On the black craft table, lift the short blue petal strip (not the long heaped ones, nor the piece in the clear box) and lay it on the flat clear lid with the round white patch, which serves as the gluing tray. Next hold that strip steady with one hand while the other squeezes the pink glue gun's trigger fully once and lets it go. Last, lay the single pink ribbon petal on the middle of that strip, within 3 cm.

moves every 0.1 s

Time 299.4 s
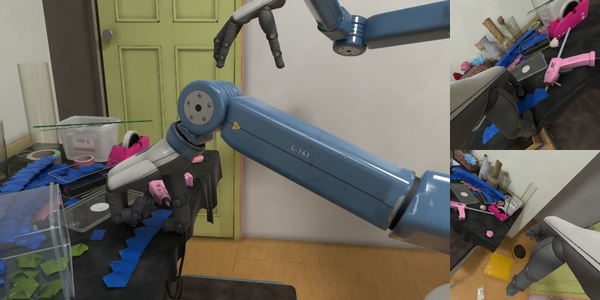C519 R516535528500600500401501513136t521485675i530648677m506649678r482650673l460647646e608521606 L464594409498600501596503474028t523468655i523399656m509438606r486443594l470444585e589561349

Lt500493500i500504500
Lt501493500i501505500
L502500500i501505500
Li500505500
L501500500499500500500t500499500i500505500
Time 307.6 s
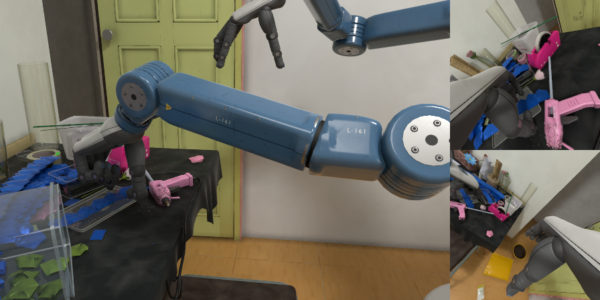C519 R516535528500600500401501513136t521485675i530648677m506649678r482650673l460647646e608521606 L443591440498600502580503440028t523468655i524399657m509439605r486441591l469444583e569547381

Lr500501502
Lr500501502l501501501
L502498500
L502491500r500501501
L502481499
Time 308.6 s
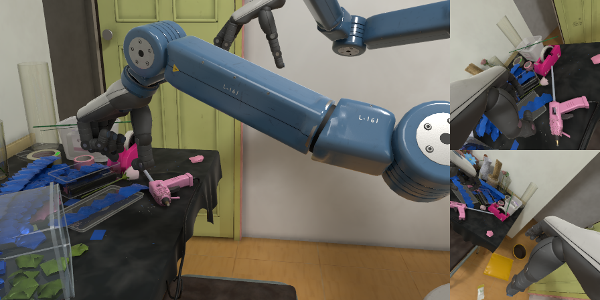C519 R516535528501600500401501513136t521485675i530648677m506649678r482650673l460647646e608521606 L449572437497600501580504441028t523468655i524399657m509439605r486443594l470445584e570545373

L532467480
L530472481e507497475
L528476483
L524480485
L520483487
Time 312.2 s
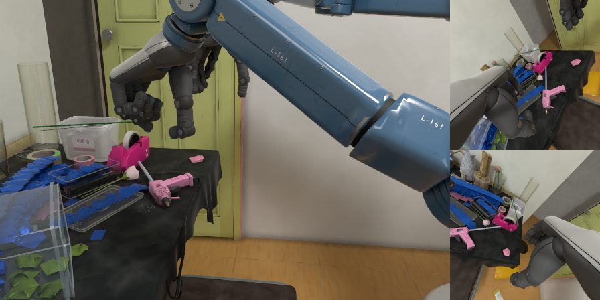C519 R494547490502600500411502545102t522505677i530630678m506628678r482629673l461631653e584491573 L469554424498600501580503440028t523468655i524399657m509439605r486443594l470445584e577545355

R475514454500511502500t500501500i500501500l500499500e476509435
R475514455501511502500t500505500i500499500m500498500e480509432
R475512455500511502500t499500500m500499500e483509429
R476512456500511502500t500501500i500499500e488509428
R478512459500511502500t500497500i500499500m500501500
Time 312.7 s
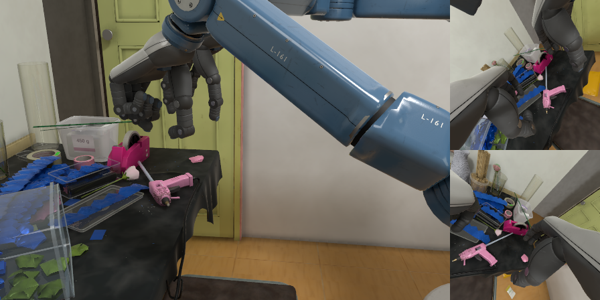C519 R480554467502600500422502562098t521508677i529628678m506626678r482628673l461630653e574493539 L469553424498600501580503440028t523468655i524399657m509439605r486443594l470445584e577545355

R480512463500510502500t500498500
R483508468500508502500
R487507474500506502500
R491505481500505502500
R494504487501504502500e505500462 Le498499504
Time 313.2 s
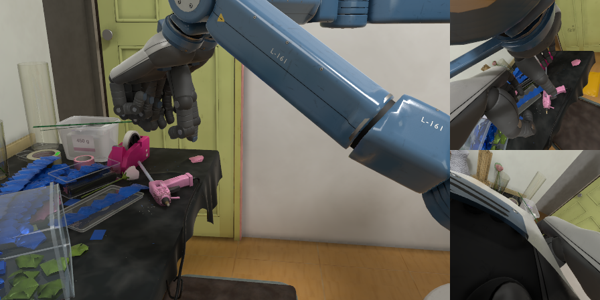C519 R472559451502600499431502572100t521506677i529627678m506627678r482628673l461630653e575497510 L469554424498600502580503440028t523468655i524399657m509439605r486443594l470445584e577546355

R498502494
R500499498
hold
hold
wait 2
R503498502
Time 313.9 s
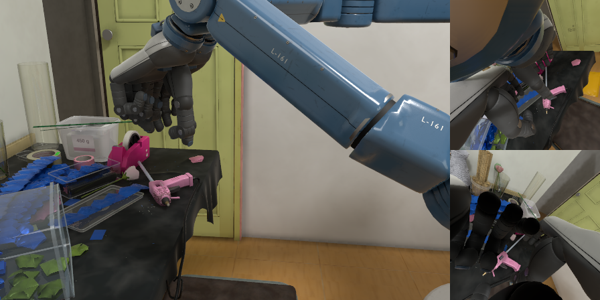C519 R470560449501600500432501574100t521506677i529627678m506627678r482628673l461630653e575496505 L469554424497600502580503440028t523468655i524399657m509439605r486443594l470445584e577545355

hold
R503498502
hold
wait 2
Lt508496502i499494503m500500502
Lt540476503i499473511m499498524r500501512l500500502
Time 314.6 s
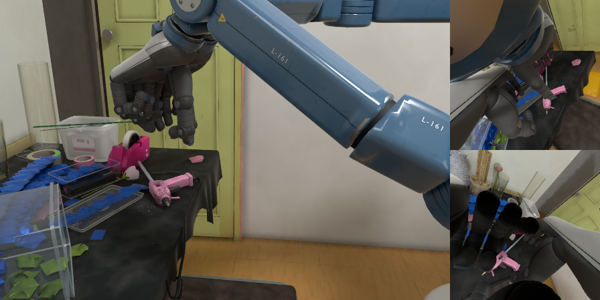C519 R471560449501600500433501574100t521506677i529627678m506627678r482628673l461630653e575496505 L469554424497600502580503440028t525467655i523397658m509439606r486443594l470445584e577546355

Lt564449491i503437506m496453567r497483554l499499524
Lt560425470i510417484m496378557r490419574l488464559
Lt525417451i513439476m499354507r490358530l475403547
Rt509494500 Lt495429451i511472482m502399469r493377486l474387505
Rt512494500 Lt487461468i506488489m502473484r500450480l485430481
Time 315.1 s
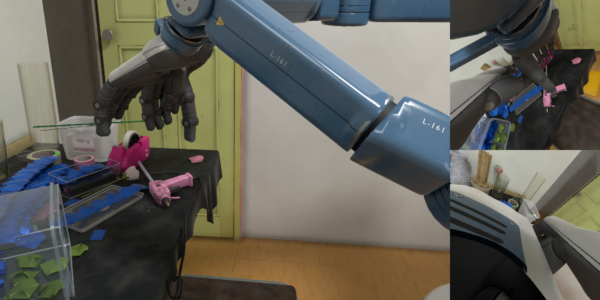C519 R470558450500600498432501573098t518508677i529627678m506627678r482628673l461630653e575495509 L469555423498600501580502440049t593369618i535305646m506292654r475311654l446353642e577546355

Rt507496500 Lt492487489i500500501m501500500r500492493l498480486
Rt505497500 Lt501510505i490534526m499533520r501517512l499498498
Rt502499500 Lt495533517i486580540m499604516r503571522l502524514
Lt480553516i489605528m501636467r508625487l515584513
Lt468566503i498591506m503598436r509612442l523607469
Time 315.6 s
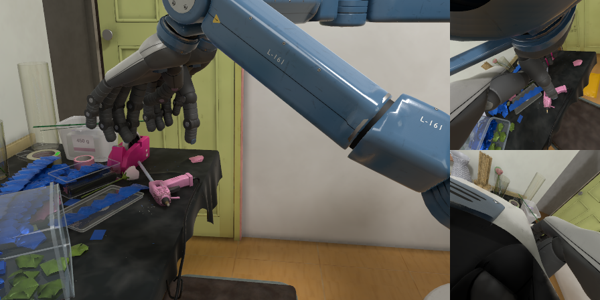C519 R471559449497600496431501573103t522503676i529627678m506627678r482628673l461630653e574496513 L468554423500600504581502442000t564381620i522380682m506401665r480388668l449370646e576545355

Rt503502500 L505498506t467556495i503554494m503537442r506556428l518576445
Rt499502500 Lt475530492i502518496l511523450
Rt497502500 Lt489510496i501506498r500500487l504501480
R502499501 L501498502t496503497i499500500m500501497r500499496l502500493
L499499497t497502498i500501500m500500498l501500498
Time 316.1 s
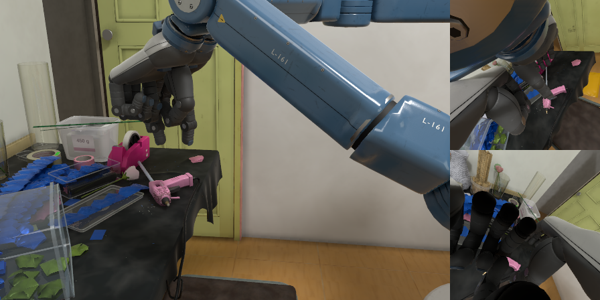C519 R471559449500600499432501574100t522506676i529627678m506627678r482628673l461630653e575496506 L469554424497600503580504440000t532436616i524431677m509438607r485443596l468445586e577546355

R502499501t499500500 L496500488500501501500i500501500
L493503475501501502500
L490504466502501504500
L484508464503502506500
L476512468506504508500
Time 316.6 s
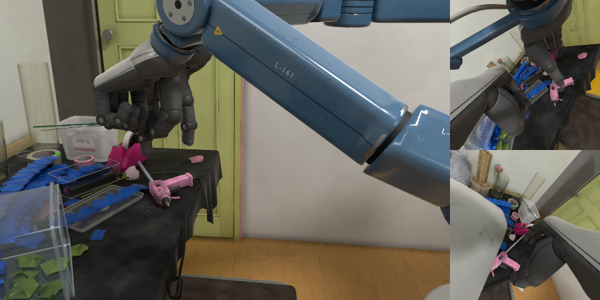C519 R471560449500600500432500573100t521506676i529627678m506627678r482628673l461630653e575496506 L464556411492600505578509439000t530437614i524432677m509438606r486443594l469445585e580546349

L471517483509506511500
L468519501510507513500
L469521518511507513500
L469521527511507513500
R502498502 L474521532510506511500
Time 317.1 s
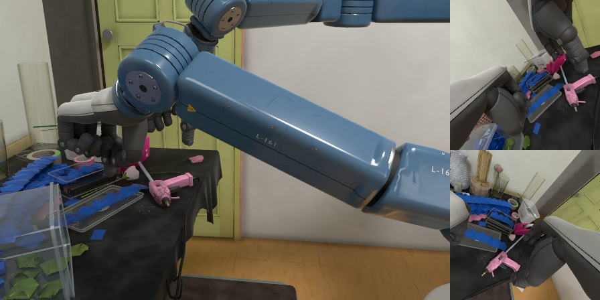C519 R471560449500600500432500573100t521506676i529627678m506627678r482628673l461630653e575496506 L446566413475594524566535433000t529437614i524432677m509438606r486443594l469445585e580553356

L480521535507504508500
L486521533505502506500
L490522528503501504500
R502499500 L493523520
L494521514
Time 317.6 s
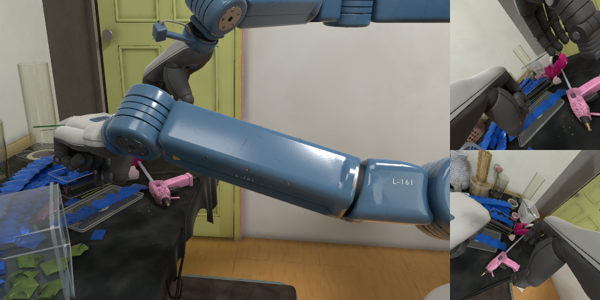C519 R471559449500600500432500573100t521506676i529627678m506627678r482628673l461630653e575496506 L437578427469589533560545434000t529437614i524432677m509438606r486443594l469445585e578557369

L496517509500500501500
L498513506
L500507503
L501502502
hold
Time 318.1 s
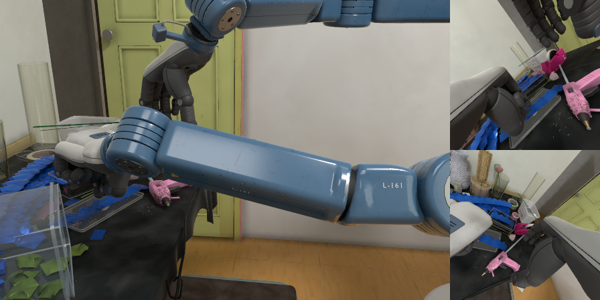C519 R471560449500600500432500573100t521506676i529627678m506627678r482628673l461630653e575496506 L435584429469589533559546434000t529437614i524432677m509438606r486443594l469445585e577558372

hold
R502498501
hold
R502500501t500503500i500499500m500498500r500498500l500493502
R502505502t500506500i500496500m500494500r500494500l500489502
R502511502t500509500i500492500m500491500r500491500l500488501
R502516502t500511500i500490500m500490500r500490500l500489500
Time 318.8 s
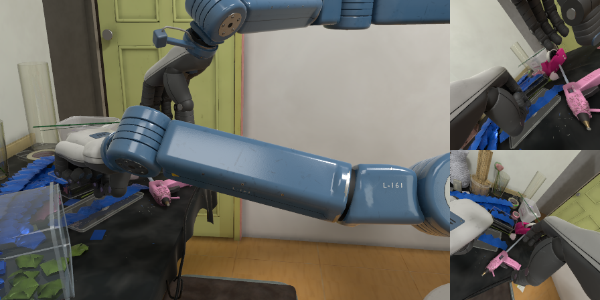C519 R471563449500600500432500573086t522513676i529621678m506620678r482621673l461617655e575497506 L435584429468589533559546434000t529437614i524432677m509438606r486443594l469445585e577558372

R502518502t500511500i500489500m500490500r500490500l500491500
R501518502500499500500t500511500i500490500m500490500r500490500l500496500
R501516502t500508500i500495500m500495500r500495500l500497500
R502514502t500502500i500495500m500495500r500495500
R502512502t500497500i500499500m500499500
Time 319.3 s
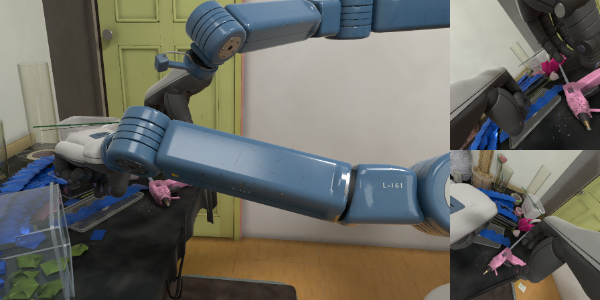C519 R471572450500600500431500573062t522525676i529609678m506608678r482609673l461610655e575502506 L435584429468589533559546434000t529437614i524432677m509438606r486443594l469445585e577558372

R501509502t500506499i500494499m500497499r500497500
R501508501t500501500i500498500m500499500
R502511501t500503500i500498500
R502514501t500510499i500494499m500496500e503508492
R502516501t499500500i501500500m500499500e502508492 Le496495503
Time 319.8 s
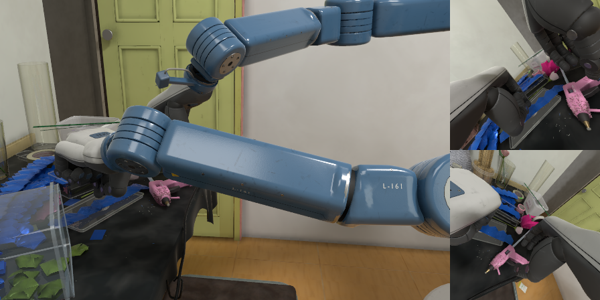C519 R470579450500600500431500573050t522532676i529602677m506605678r482607673l461610655e576506505 L435584429468589533559546434000t529437614i524432677m509438606r486443594l469445585e577558372

R501513501m500501500
R502511501t500494501
R503510501i500501500
R502508501
R502506501
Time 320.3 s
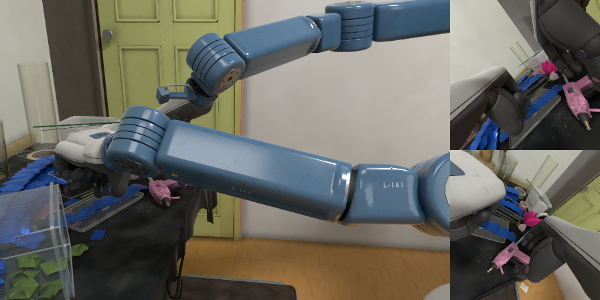C519 R470585450500600500432500573058t521527677i530606678m506607678r482607673l461610655e576509504 L435584429468589533559546434000t529437614i524432677m509438606r486443594l469445585e577558372

hold
hold
hold
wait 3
R501500501
R501503502499500501500
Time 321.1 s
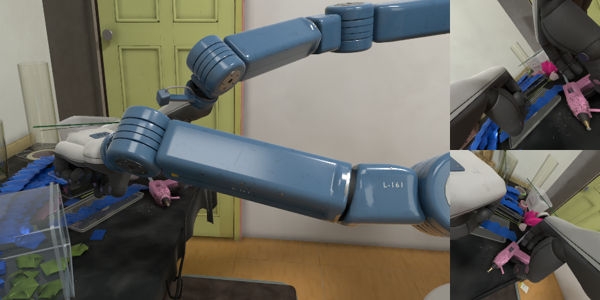C519 R470586450500600500432500573058t521527677i530606678m506607678r482607673l461610655e576509504 L435584429468589533559546434000t529437614i524432677m509438606r486443594l469445585e577558372

R501505502
R502505501
R502504501
R502504501
R501504501
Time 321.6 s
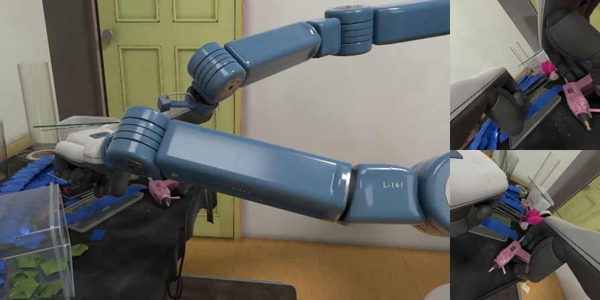C519 R470589450500600500432500573058t521527677i530606678m506607678r482607673l461610655e576511505 L435584429468589533559546434000t529437614i524432677m509438606r486443594l469445585e577558372

R502505501
R502505501
R502498501
hold
hold
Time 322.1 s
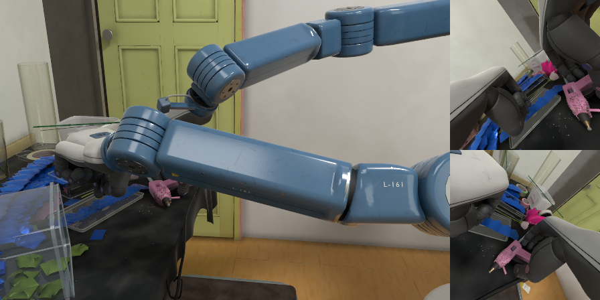C519 R470590450500600499432500573058t522527677i530606678m506607678r482607673l461610655e577512504 L435584429468589533559546434000t529437614i524432677m509438606r486443594l469445585e577558372

hold
hold
L502498501
hold
R502497501
R502496501
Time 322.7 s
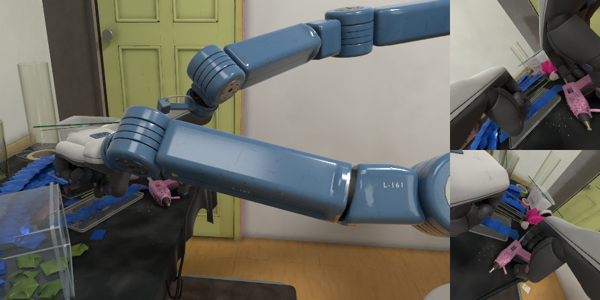C519 R470589450500600499432500573058t522527677i530606678m506607678r482607673l461610655e576512504 L436584430468589533559546434000t529437614i524432677m509438606r486443594l469445585e577558372

R502496501
hold
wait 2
L502500500
R502498501 L502503501
L502505501
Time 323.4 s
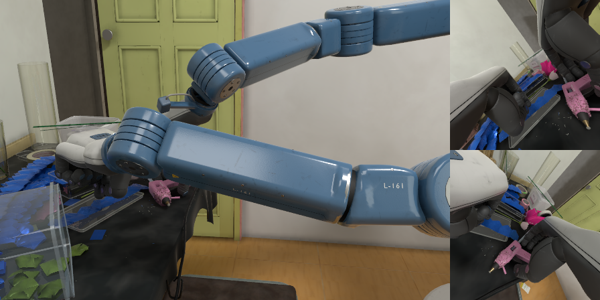C519 R470589450500600499432500573058t522527677i530606678m506607678r482607673l461610655e576512504 L436585429468589533559546434000t529437614i524432677m509438606r486443594l469445585e577558372

L502506501
L502506500
L502506501
L502498501
hold
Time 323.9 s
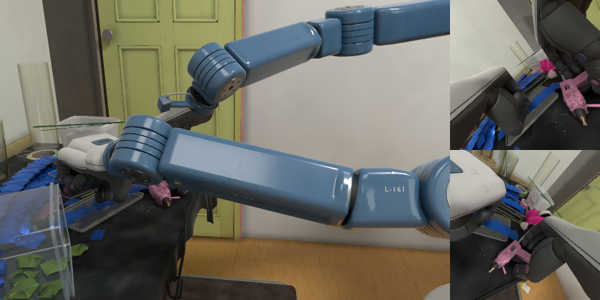C519 R470589450500600499432500573058t522527677i530606678m506607678r482607673l461610655e576511504 L436587429468589534559546434000t529437614i524431677m509438606r486443594l469445585e578559372

hold
hold
hold
Rt500503500i500498500m500498500r500497500l500498500 Li500501500
Rt500505500i500495500m500495500r500495500l500496500
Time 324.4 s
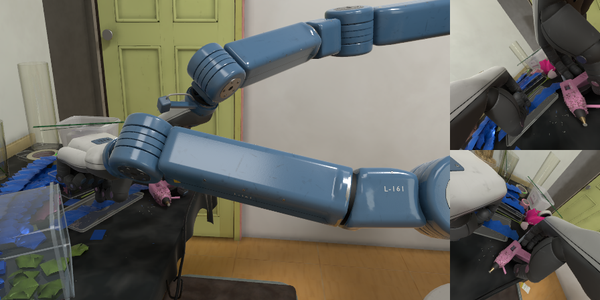C519 R470589450500600499432500573057t522527677i530605678m506606678r482606673l461609655e576512504 L436587430468589533559546434000t529437614i524432677m509438606r486443594l469445585e578559372

Rt500505500r500495500l500496500 L501499501
Rt500505500i500495500m500495500r500495500l500496500
Rt500499500i500496500m500495500r500495500l500496500
Ri500496500m500495500r500495500l500496500
Ri500495500m500495500r500495500l500495500 Li500498501
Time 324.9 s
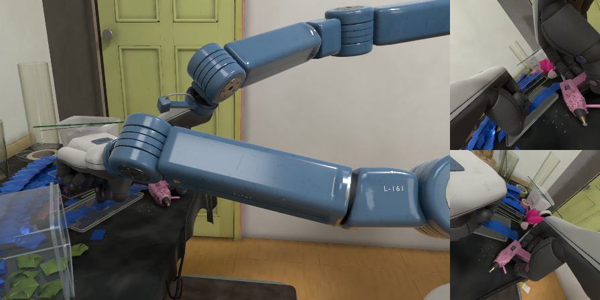C519 R470589450500600499432500573046t522530677i530598678m506598678r483598673l461602655e576512504 L436587430468589533559546434000t529437614i525433676m509438606r486443594l469445585e578559372

Ri500496500m500495500r500495500l500495500
Ri500495500m500495500r500495500l500495500
Ri500495500m500495500r500495500l500495500
Ri500495500m500495500r500495500l500495500
Ri500495500m500495500r500495500l500495500 Li499500500
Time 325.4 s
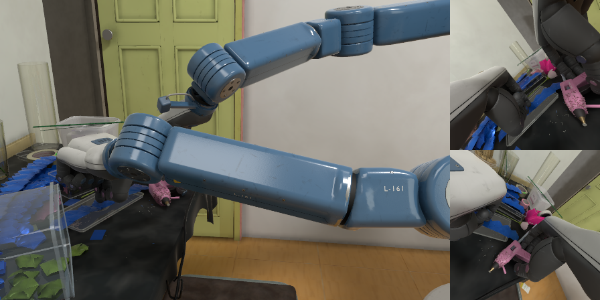C519 R470589450500600499432500573039t522530677i530590678m506590678r483589673l461594655e576512504 L436587430468589533559546434000t529437614i525432677m509438606r486443594l469445585e578559372

Ri500495500m500495500r500495500l500495500
Rt500506500i500499500m500500499r500496500l500494500
Rt501521496i499494497m500498498
Rt502534491i499488495m500495497r500496499
Rt503537489i499482494m500491497r500494498
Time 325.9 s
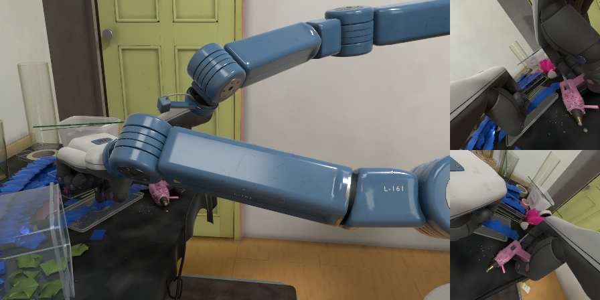C519 R470589450500600499432500573027t522539675i529587677m506587677r482584673l461587655e576512504 L436587430468589533559546434000t529437614i524432677m509438606r486443594l469445585e578559372

Rt502528492i499481494m500491497r501493498
Rt502522494m500491497r501495498l500497500
Rt501516496i500484495m500493498r500497499
hold
Rm501496499r500499500
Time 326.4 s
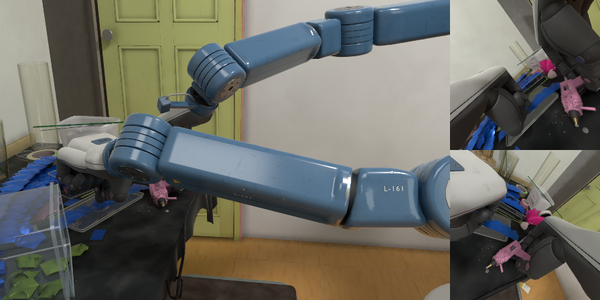C519 R470589450500600500432500573021t522541676i530584677m505582676r482580671l461584655e576512504 L436587430468589533559546434000t529437614i524432677m509438606r486443594l469445585e578559372

Ri500487496
Rt501522494i499484495m500493498l500497500
hold
hold
hold
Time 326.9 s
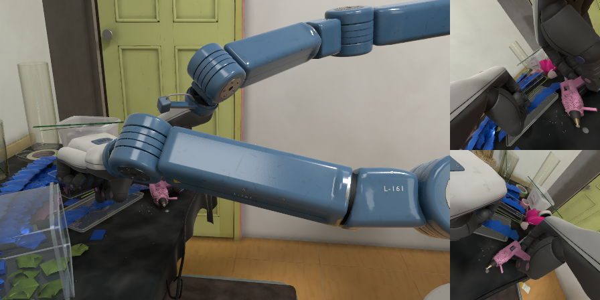C519 R470589450500600500432500573021t522540676i529584678m505582677r483580672l461581655e576512504 L436587430468589533559546434000t529437614i524432677m509438606r486443594l469445585e578559372

hold
Li500501500
hold
hold
hold
Li500501500
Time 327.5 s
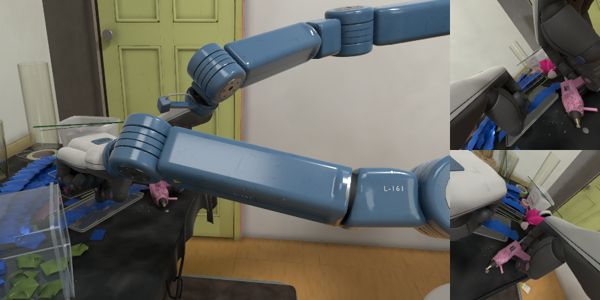C519 R470589450500600500432500573021t522540676i529583678m505582677r483580672l461581655e576512504 L436587430468589533559546434000t529437614i524432677m509438606r486443594l469445585e578559372

Li500502499
Li500501500
hold
hold
Rt500515496i500490497m500496499 Li500499500
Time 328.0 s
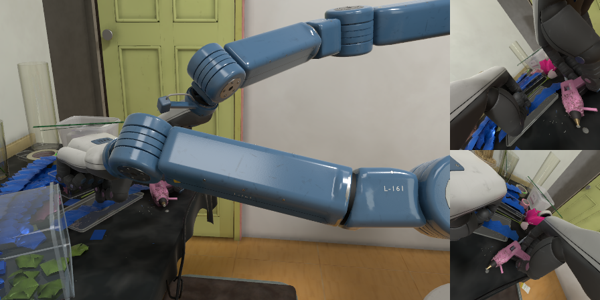C519 R470589450500600500432500573021t522540676i529583678m505582677r483580672l461581655e576512504 L436587430468589533559546434000t529437614i525433677m509438606r486443594l469445585e578559372

Rt500504500i500498500m500499500
Rt500499500i500501500m500501500r500501500 Li500502500
Rl500501500 Li500501500
Rt500503499i500500499m500500499r500501500l500502500 Li500502499
Rt500504499m500500499r500501500l500502500 Li500499500
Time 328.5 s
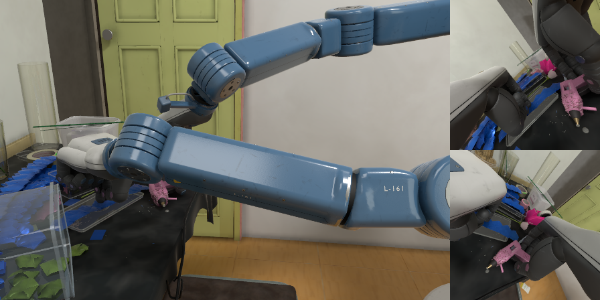C519 R470589450500600499432500573032t522533677i529587678m505585678r483582672l461582655e576511504 L436587430468589533559546434000t529437614i525433676m509438606r486443594l469445585e578559372

Rt500502499i500502499m500502499r500503500l500504500
Rt499500499i500509500m500510500r500511500l500510500 Li499497501
Rt499497499i500514500m501516500r500520500l500510500 Li499496501
Rt499493499i500517499m501518499l500517500
Rt499491500i500510500m500511500r500513500l501515500 L501499501i499497501
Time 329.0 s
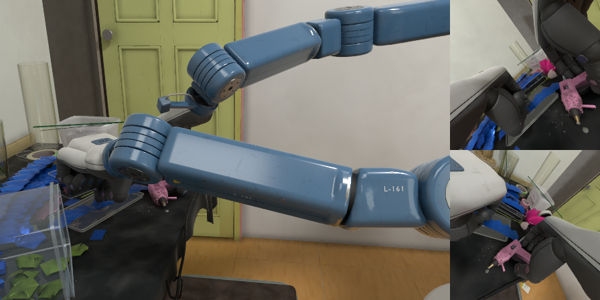C519 R470589450500600500432500573056t521527676i529605677m506604677r482602672l461599655e576512504 L436587430468589533559546434000t529437614i524429677m509438606r486443594l469445585e578559372

Rt500495501l500514500 Li499495501
Rt500500501i500499501m500500501 Li501505498
Rt501503500 Li501507497
Rt500503500 Li501509497
Rt500502500 L502500500i500500501
